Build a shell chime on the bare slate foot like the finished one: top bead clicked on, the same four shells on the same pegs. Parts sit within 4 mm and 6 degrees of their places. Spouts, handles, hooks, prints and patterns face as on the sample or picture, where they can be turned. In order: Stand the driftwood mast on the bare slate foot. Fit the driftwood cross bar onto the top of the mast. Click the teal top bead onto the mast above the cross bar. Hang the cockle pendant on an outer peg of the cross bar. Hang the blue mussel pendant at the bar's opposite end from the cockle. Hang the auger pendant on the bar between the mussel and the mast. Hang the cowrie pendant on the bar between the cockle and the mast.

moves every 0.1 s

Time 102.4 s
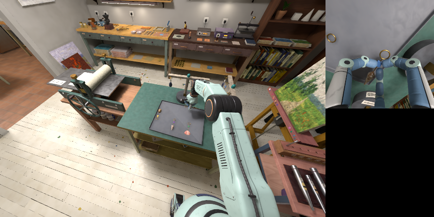C550 R558674403497600509525492597013t500485633i513507633m487507633e558579317

R483472518513512505500
R483473517513512506500
R485476515513512506500i490495493
R486478514513512506500
R486480513513512506500
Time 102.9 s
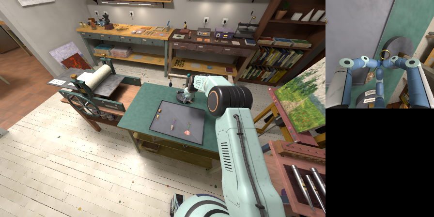C550 R549660412492593535548473584013t500485633i513507633m487507633e556564313

R487481512512512506500
R489483511512512507500
R490485510513511507500
R490486509513511507500
R491487509513511507500
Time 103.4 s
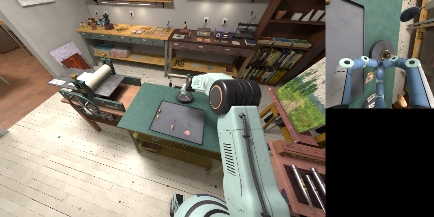C550 R543651419491581557569463563013t500485633i513507633m487507633e553555309

R492489508513511507500
R493490507513511507500
R494492506513511508500
R494493506513510508500
R495494506513510508500
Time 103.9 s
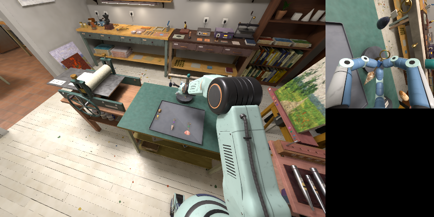C550 R540646423495564577585462537013t500485633i513507633m487507633e550552307

R496495506513510508500
R497495506514510508500
R497496505514509507500
R497497505514509507500
R497498505514509508500i489494492
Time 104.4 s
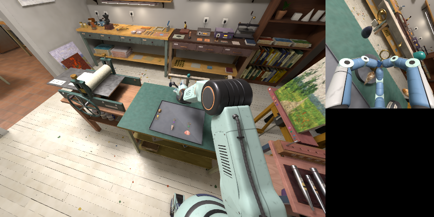C550 R539643426502544590594468514013t500485633i513507633m487507633e547555308

R498498504514509508500
R498499504514508508500t500509493i488493491m512493491
R498499504515508508500
R499500504515508508500t500510492i487493490m513493490
R498499504515508508500t500511492i486492489m515492489
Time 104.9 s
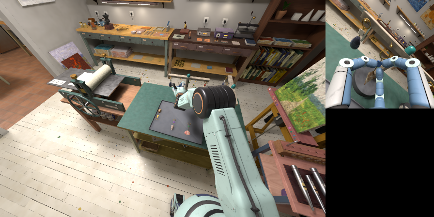C550 R538641429513517598598484490013t500485632i513507633m487507633e542563312

R498499504514508508500t500510493i488493491m513493491
R499500503513507508500t500508494i489494492m511494492
R500501503512506507500
R500500504509505505500i490495493m510495492
R500500504506503503500
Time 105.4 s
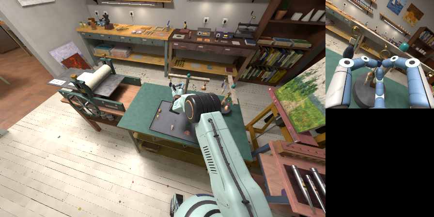C550 R538641431523499597597499477013t500485632i513507633m487507633e538574315

R500500502503501502500
hold
hold
Ri489494492m511494492
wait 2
R501496503500500499500
R501494505
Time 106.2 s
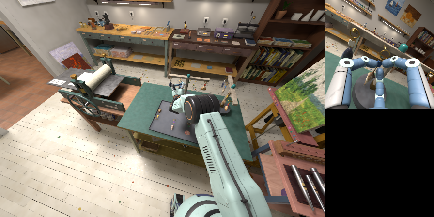C550 R539640432524497597597500476013t500486632i513508633m487507633e537576315

R502495508
R502497510
R502499511
R502500510
R502500510
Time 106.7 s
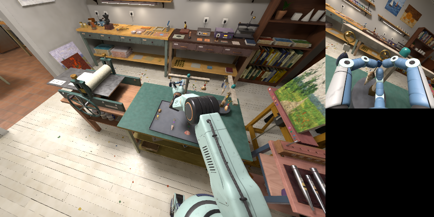C550 R540639437524497597597500476013t500486632i513508633m487507633e538579316

R502500510
R502502507
R501504504
R500503502
R500502500
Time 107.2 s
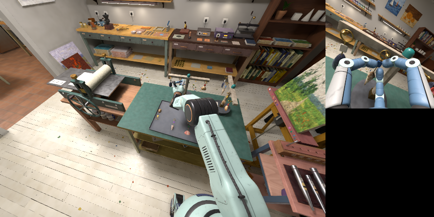C550 R540640440524497597597500476013t500486632i513508633m487507633e539582317

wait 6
R500501499
hold
hold
hold
Rt500504497i494497496m506497496
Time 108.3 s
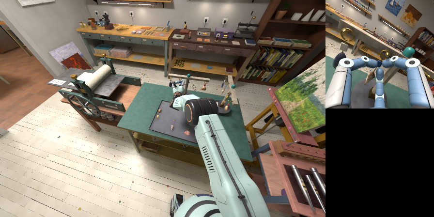C550 R540640440524497597597500476013t500486632i513508633m487507633e539582317

R501501500t500499500i499500500m501500500
R501502499t500498500i502501500m498501500
R501502497t500495500i504502500m496502500
R499502492t500490500i510505500m490505500
R497501488t500489500i510506500m490506500
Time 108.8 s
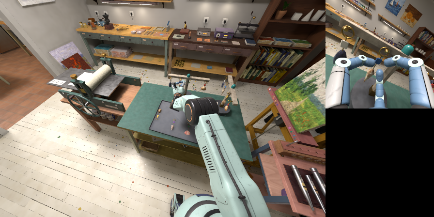C550 R540641437524497597597500476027t500478632i519510633m481510633e539581317

R496500487t500492501
R497500488
hold
Rt500499500
R500501500
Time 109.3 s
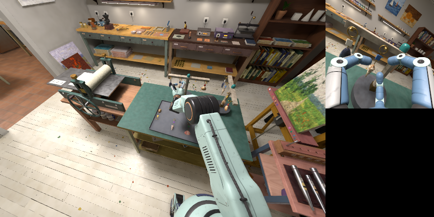C550 R539641434524497597597500476040t500472633i524514633m476514633e538578316

hold
hold
hold
hold
R499500497498499498500t500506500i496497500m505497500
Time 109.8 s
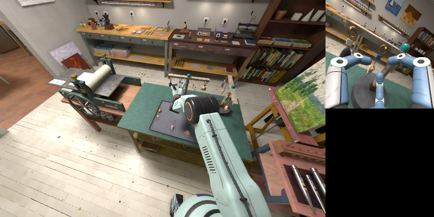C550 R539641433523497597597500477040t500472633i524514633m476514633e538578316

R498501494495497496500
R498500494492495493500i496497500
R497500494489493491500t500503500i496498500m503498500
R496501493487492490500t500502498i494497497m505497497
R497501493487492489500t500502500i498499500m501499500
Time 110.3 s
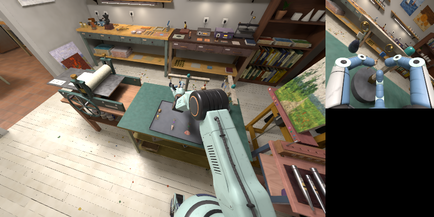C550 R537642430513513598598481490024t500479632i517510632m483510632e540568314

R497502494487492490500t500503498i494497497m506497497
R496502494486492490500t500499501i501500501m499500501
R495502493487491490500t500499501i502501501m499501501
R494503493487491490500t500499501
R493504493487491490500
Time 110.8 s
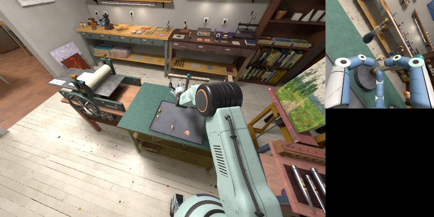C550 R534644426502535594592463512025t500479633i518510632m483510632e543558310

R492504493487490491500
R492505492487490491500
R492505492488490491500
R490506492488489491500
R490506492488489491500
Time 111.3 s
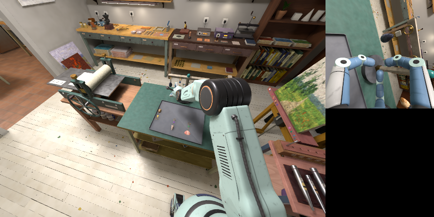C550 R529648421493556582579453539025t500479632i518510632m483510632e544553307

R489507491488488491500
R488507491489488491500
R488508491489488491500
R487508491489488492500
R486508491489488492500
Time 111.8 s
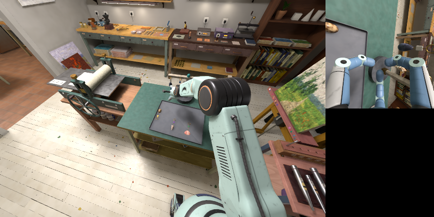C550 R522653416487574566560453565025t500479632i518510632m483510633e543552307

R485509490489488492500
R485510489489488492500
R486510489489488492500
R486510489490487493500
R485511488490487493500
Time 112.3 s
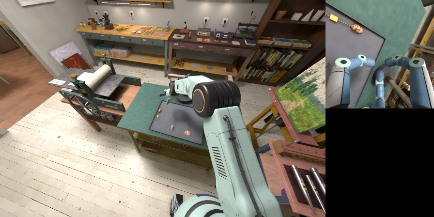C550 R514659409485587546535461585025t500479632i518510632m483510633e540556308

R484512487490487493500
R484513487489487493500
R484514486489487493500
R483514485490487493500
R483515484491487493500
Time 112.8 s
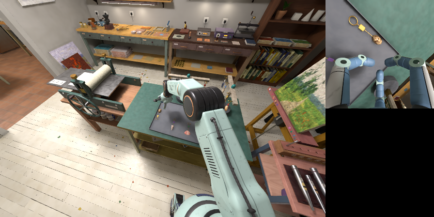C550 R505666400488596525507476597025t500479632i518510632m483510633e534564311

R483516483490487493500
R483517483490487493500
R482518482490487493500
R483519481491488494500
R485518482492489495500
